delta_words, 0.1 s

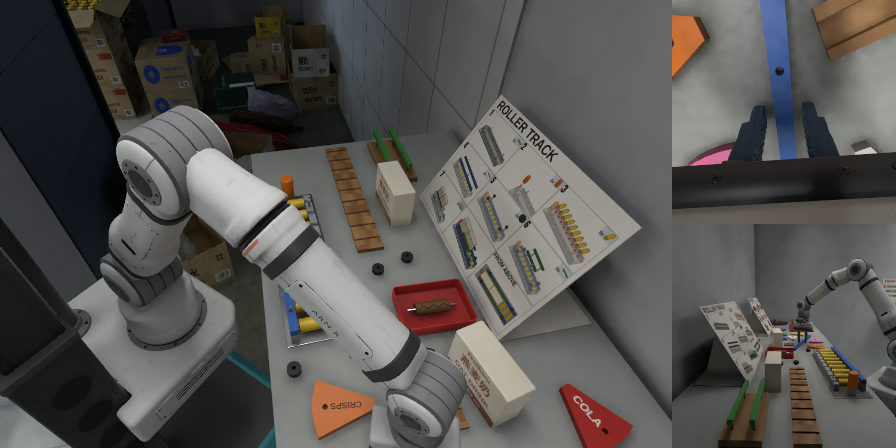R 96 666 198, 1 100 0, 99 -1 -16, 32. Base. Camera 683, -1 69 72, 100 1 0

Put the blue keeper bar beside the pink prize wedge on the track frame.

R right 0 close 32 B500500500
